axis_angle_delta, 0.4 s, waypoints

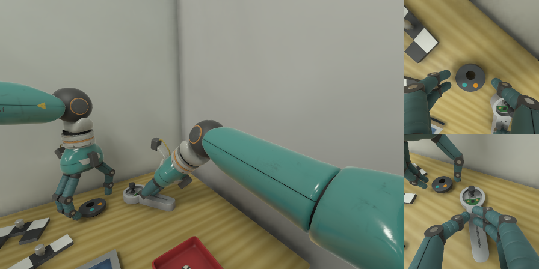R 574 175 824, 27 66 -70, 93 -37 1, 3, tips 0 -11 145, 12 9 146, -12 9 147. L 541 311 811, 0 0 -100, 95 -30 0, 74, tips 0 45 145, 12 -46 147, -12 -45 147. Base. Camera 200 7 1091, 95 8 -29, 8 -100 0

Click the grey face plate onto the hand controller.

right position: -0.1 -0.2 -1.3; rotation: -0.45 0.89 -0.06 1.1; gripper: 0.9; thumb: 0.0 0.0 0.0; index: 0.0 -0.1 0.0; middle: 0.0 1.1 0.5
left position: -0.1 0.0 -1.2; rotation: -0.24 0.93 0.26 0.1; gripper: 4.9; thumb: 0.0 -1.5 -0.1; index: 0.0 1.4 0.0; middle: 0.0 1.4 0.0
base: 0.0 0.0 0.0
